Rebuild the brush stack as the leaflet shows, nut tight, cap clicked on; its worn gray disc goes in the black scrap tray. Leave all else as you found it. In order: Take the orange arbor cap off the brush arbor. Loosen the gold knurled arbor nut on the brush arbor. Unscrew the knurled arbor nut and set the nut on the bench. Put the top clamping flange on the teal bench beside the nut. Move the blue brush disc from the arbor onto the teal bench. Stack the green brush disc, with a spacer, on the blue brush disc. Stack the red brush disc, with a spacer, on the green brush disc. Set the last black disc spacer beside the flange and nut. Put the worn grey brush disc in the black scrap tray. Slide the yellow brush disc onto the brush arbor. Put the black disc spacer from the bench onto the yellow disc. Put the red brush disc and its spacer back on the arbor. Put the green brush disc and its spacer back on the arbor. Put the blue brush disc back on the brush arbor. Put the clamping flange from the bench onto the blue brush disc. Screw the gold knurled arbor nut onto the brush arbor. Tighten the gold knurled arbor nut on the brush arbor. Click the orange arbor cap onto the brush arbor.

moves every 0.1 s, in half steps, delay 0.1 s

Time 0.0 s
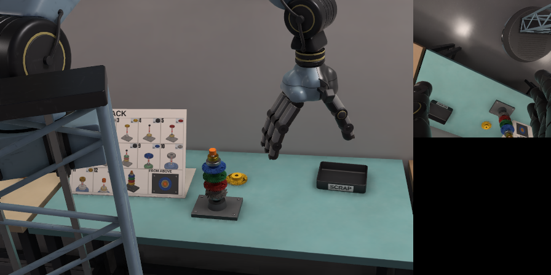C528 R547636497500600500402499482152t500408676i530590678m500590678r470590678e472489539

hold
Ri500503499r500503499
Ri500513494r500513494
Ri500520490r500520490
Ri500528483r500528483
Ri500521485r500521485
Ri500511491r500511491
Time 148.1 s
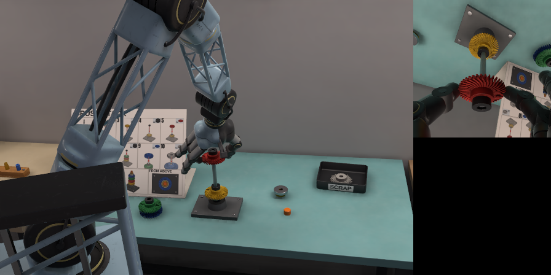C528 R491694585491589545402500480066t500454676i530595676m500543678r470603674e481546478

R500574500t500510499m500484498
R500578500
R500570498
R500564498t500507499m500488498r500504497
R500546500t500502500m500496500r500502499
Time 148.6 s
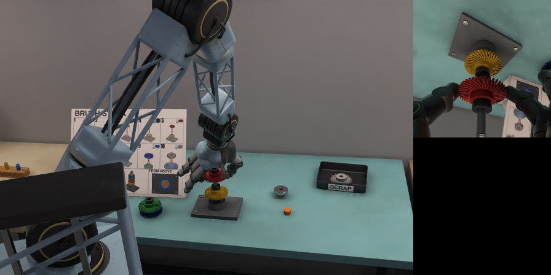C528 R491712585491589545402500480067t500454676i530594676m500544678r470603674e491555487

R498526500t500499500m500501500r500501500
R498510498
Rt500499500
Rt500499500m500501500r500499500
R500498500t500497500i500506497m500502500r500504498
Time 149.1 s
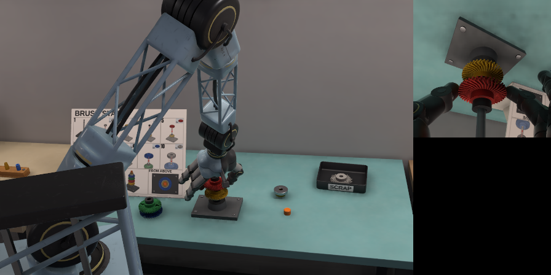C528 R490718585491589545402500480070t500453676i530594676m500546678r470603674e494559490

Rt500494500i500514493m500505500r500510493
Rt500495500i500519489m500504500r500515490
Rt500497500i500518488m500502500r500513491
Ri500516489r500512491
Ri500511492
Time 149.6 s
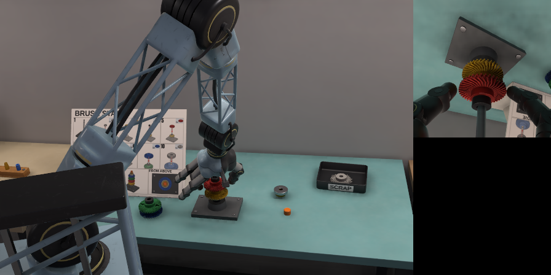C528 R491717585491589545402500480079t500448676i530614665m500550678r470617663e494559491

Ri500507494r500505495
Rr500504497
Ri500501498
Ri500503497
Ri500503497
R500496500i500503497
R500472500i500503497
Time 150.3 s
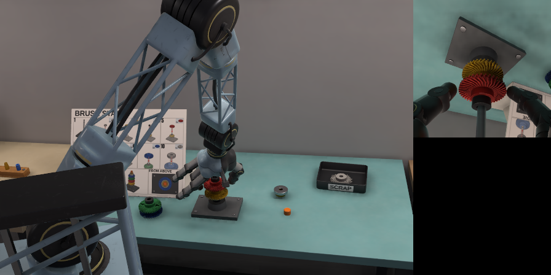C528 R491717585491589545402500480079t500448676i530619662m500550678r470624657e494559491

R500444500i500506494
R500412498e453448456
R500394500e440442448
R500384502e435440443
R500386500t500498500m500502500e435448445
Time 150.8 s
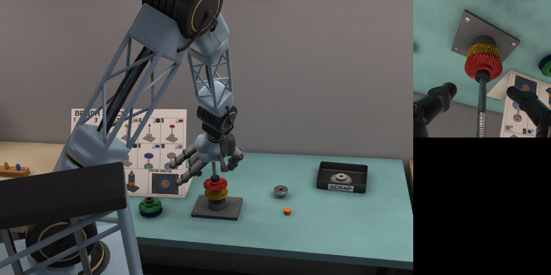C528 R491702585492589545402501480079t500448676i530619662m500550678r470624657e485550483

R498400500
R494420501498500500500
R470450504494500501500
R442474504490498499500
R412500507484498498500e444482532
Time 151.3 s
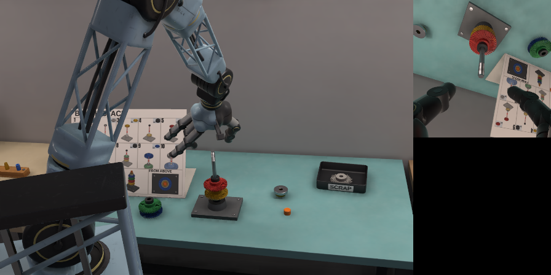C528 R489679585492590543402501481082t500446676i530619662m500552678r470624657e469539473

R396518505481500497500e455490541
R388534506479500495500e473500550
R392544506479500495500e486508559
R396556505479500495500e500518569
R400564507479500497500e509528577
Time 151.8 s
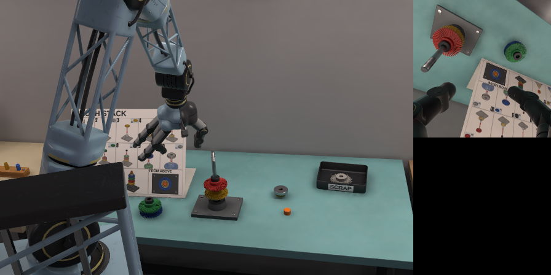C528 R466683586494595530402500480082t500446676i530619662m500552678r470624657e460537484

R408574506479500497500e521540588
R416582506479500497500e532552594
R432588504481500495500e531560601
R444592504481500497500
R460590504483500496500
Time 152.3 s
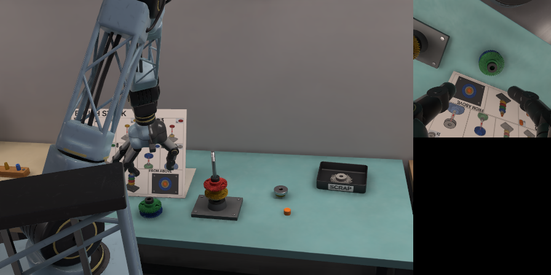C528 R441704587498599511402500480082t500446676i530619662m500552678r470624657e465548507

R474584504485500496500
R490562499490500498500
R498536498
R500514498
hold
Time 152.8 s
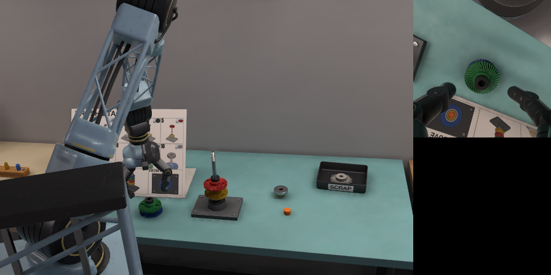C528 R435722588500600500402500480082t500446676i530619662m500552678r470624657e465560526

hold
hold
R500500500
R500502500
R500522502
R500546502
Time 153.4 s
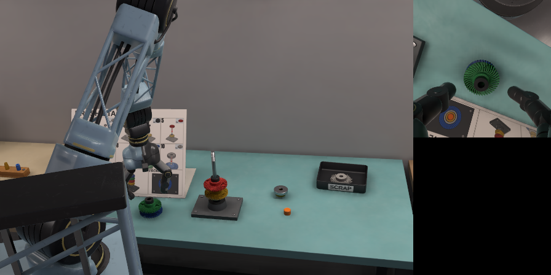C528 R435723588500600500402500480082t500446676i530619662m500552678r470624657e465560526

R498558502
R500554502t500501500m500499500
R500536500t500505500m500496500
R500520500t500508500m500492500
R500508500t500505500m500495500
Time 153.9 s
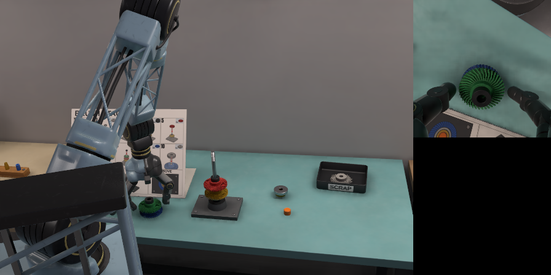C528 R435734588499600500402499480080t500447676i530619662m500551678r470624657e465567534

Rt500504499i500505496m500494499r500499501
Rt500509499i500502498m500486498r500493505
Rt500515498i500498502m500478496r500493506
Rt500515498i500493505m500478496r500492506
R500492500t500517497i500493505m500477495r500492506
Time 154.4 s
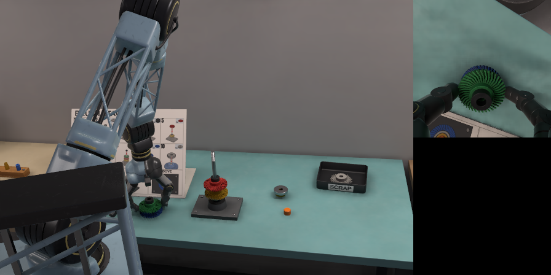C528 R435736588500600500402500480067t500453676i530618663m500544678r470619661e464567535

R502474500i500493505r500492506
R506448499i500492505r500492505
R518420499i500492505m500476495r500492505
R530402498i500493504r500492505e527452421
R544394498i500494503r500492505
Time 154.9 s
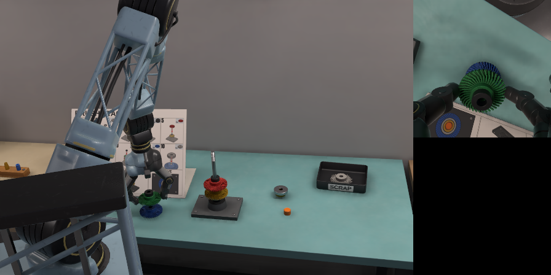C528 R437726588500600501402500480066t500454675i530607671m500544678r470607670e465562528

R554396498i500495503r500492504
R563402499i500495502r500494503
R571408500i500496502r500495502
R579412499
R583416498i500496501r500497501
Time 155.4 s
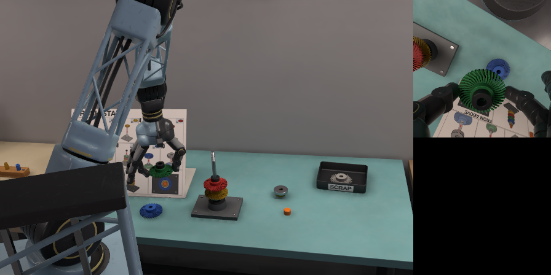C528 R451701588500600501402500479066t500454675i530598675m500544678r470597675e470550507

R589420497
R595428498e520490446
R601436497e526496454
R601452497
R594474496
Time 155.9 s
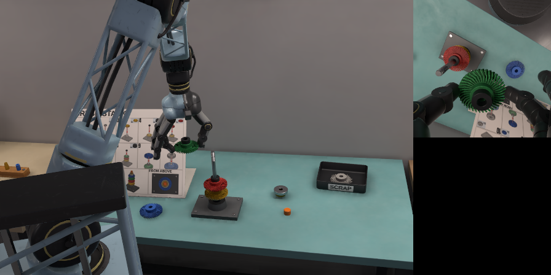C528 R473681587500600501402500479066t500454675i530594676m500544678r470594676e474546491

R577500499
R550524499
R526536500
R508532499
R502518500
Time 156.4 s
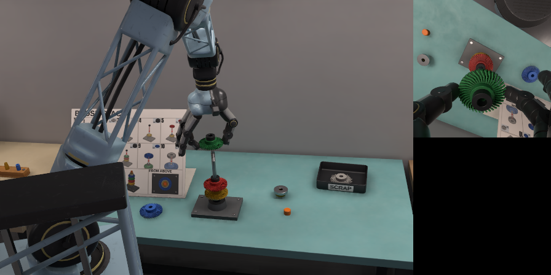C528 R490682586499600500402499480066t500454676i530594676m500544678r470594676e481549490

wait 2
R498500500
hold
R500500500
R500502500
R502506500
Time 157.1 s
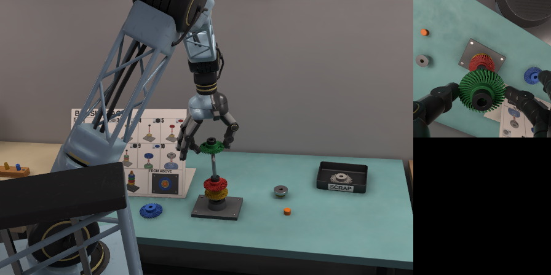C528 R490684586500600500402500480066t500454676i530594676m500544678r470594676e481550491

R500510500
R500510500
R500510500
R500508500
R500508500
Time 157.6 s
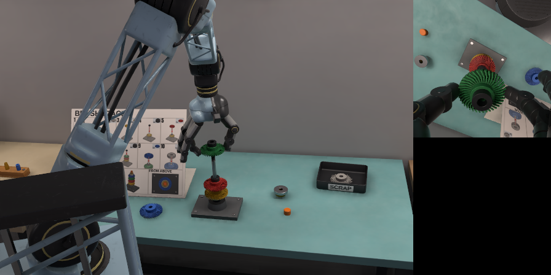C528 R490686586500600500402500480066t500454676i530594676m500544678r470594676e482551492

R500508500
hold
hold
hold
R500506500
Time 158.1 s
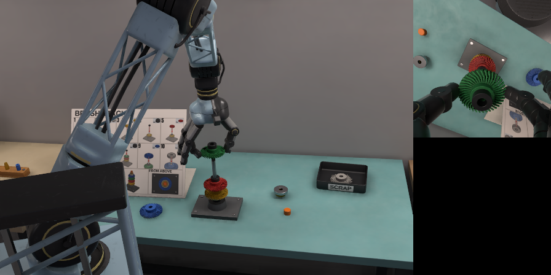C528 R490688586500600501402500480066t500454676i530594676m500544678r470594676e483552492

R500516500t500515498m500477496
R500520500t500513498m500480496
R500522500m500481497
R500536500t500512498m500482497
R500554500
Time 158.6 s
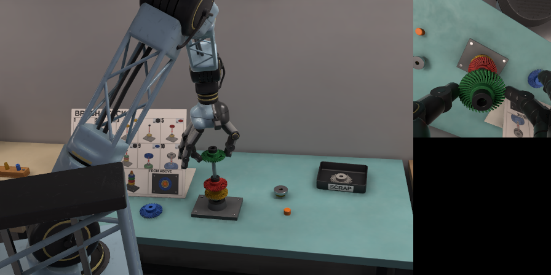C528 R490692586500600500402500480067t500454676i530594676m500544678r470594676e484553494

R500570500e526532528
R498574500t500510499m500485498e527536530
R500560498t500503500m500495500
R498536498t500488500i500529482m500493499r500529482
R498512500t500494500i500523487m500484497r500523487
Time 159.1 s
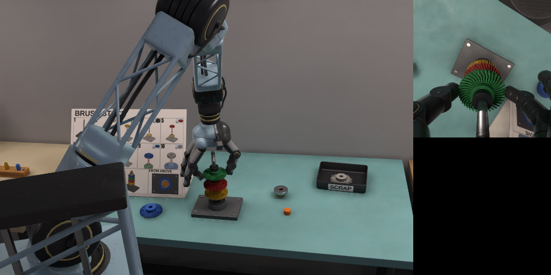C528 R490708586500600500402500480068t500454676i530594676m500544678r470594676e490561501

Rt500503500i500509495m500476495r500509495
Rt500506500i500492505m500478495r500493505
Ri500492505
Rt500504500i500492505m500483497r500492505
Rt500499500i500492505m500490499r500493504
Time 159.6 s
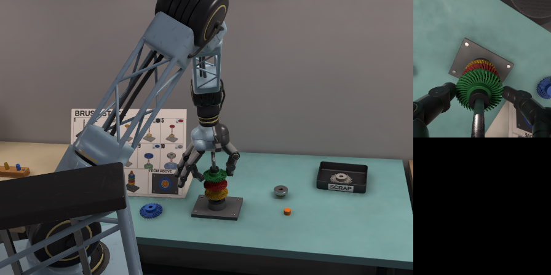C528 R489709586500600501402500479068t500449676i530608669m500540677r470609670e490561502

Rt500496500i500492504m500493499r500494503
Rt500495500i500493504m500495499r500496502
Rt500495500i500499500m500496500
Rt500504500i500520487m500507500r500517489
Rt500503500m500510500r500517489
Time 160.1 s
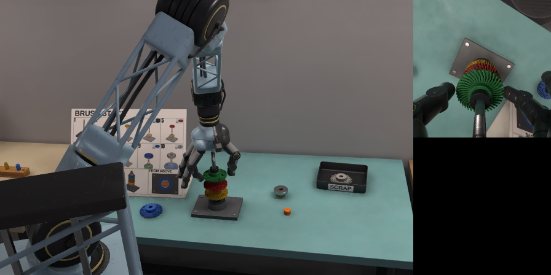C528 R490709586500600501402500480074t500444676i530600674m500542678r470602673e490561502

Ri500518488m500511500r500516489
Ri500509494m500506500r500511491
Ri500506495m500501500
R500496500m500498500
R500484500i500502498
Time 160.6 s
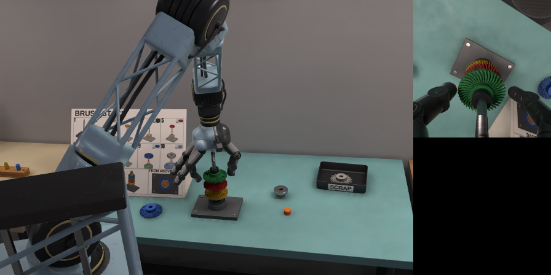C528 R490709586500600501402500480081t500447676i530623658m500552678r470624658e490561502

R500470500
R500454500
R498452500
R498468500
hold
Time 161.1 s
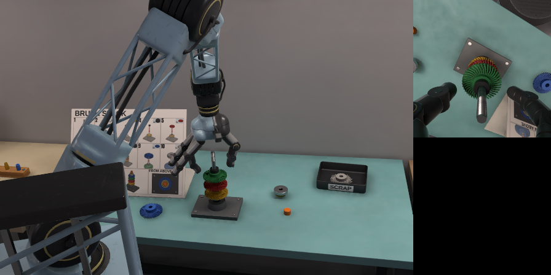C528 R490700586500600501402500479080t500447676i530625657m500551678r470625657e487557498

hold
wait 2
Rt500497501m500503501
Rt500490503m500514503
Rt500473503m500528502
Rt500468500m500529500
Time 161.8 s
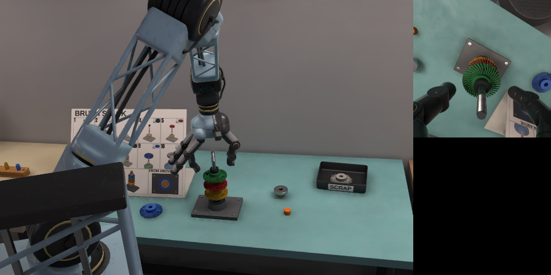C528 R490700586500600501402500480083t500446677i530625657m500553679r470625657e487557498

Rt500474498m500525497
Rt500485497
Rt500492498m500507498
Rt500494498
hold
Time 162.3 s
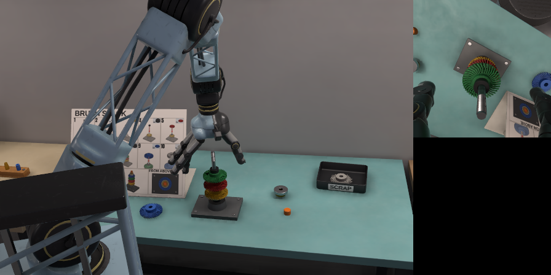C528 R490700586500600501402500480152t500412677i530625657m500589679r470625657e487557498

R500488500m500501500
R500472500
R500454500
R500446500t500501500m500499500
R498448500t500505500m500495500
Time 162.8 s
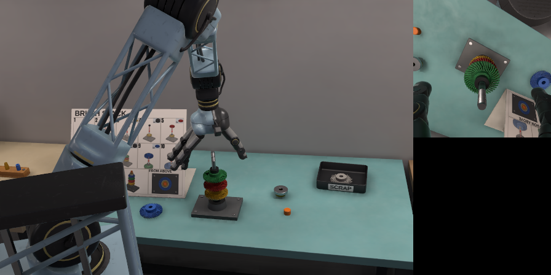C528 R490695586500600501402500480152t500407676i530625657m500591678r470625657e485555495

R496460501t500508500m500492500
R486480502t500510500m500491500
R475498506t500510500m500490500
R458512514t500510500m500490500
R445522526t500508500m500490500
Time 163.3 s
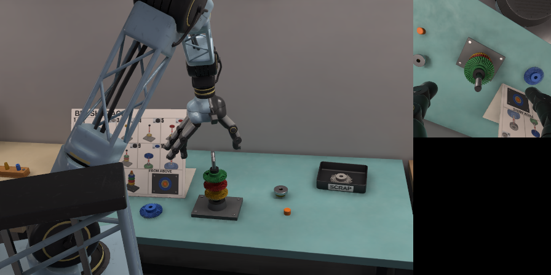C528 R488687587500600501402500480138t500418676i530625657m500579679r470625657e481551493

R439528539t500506500m500490500e499518545
R440532547t500506500m500489500
R443532549t500506500m500489500
R443534549t500507499m500489499
R440534545t500508499m500489499
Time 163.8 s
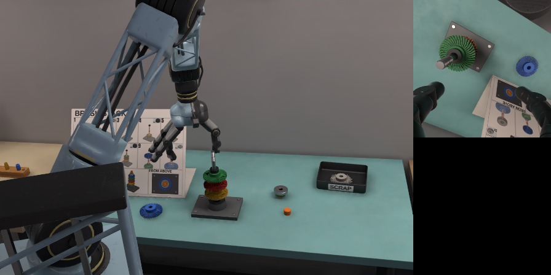C528 R475693595500600500402500480113t500428676i530625657m500564678r470625657e480555505

R437538538t500508500m500489500
R434540522t500509500m500489498
R434544504t500509500m500489493
R437544485t500509500m500489488
R439544471t500509500m500490485
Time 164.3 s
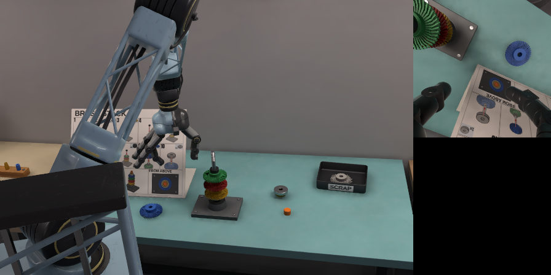C528 R457704604500600500402500480082t500440676i530625657m500545675r470625657e476560518

R445542458t500509499m500491489
R446542451t500510495m500496494
R450544451t500511490m500497498e484498513
R451548453t500511486
R456552460t500510486m500499500
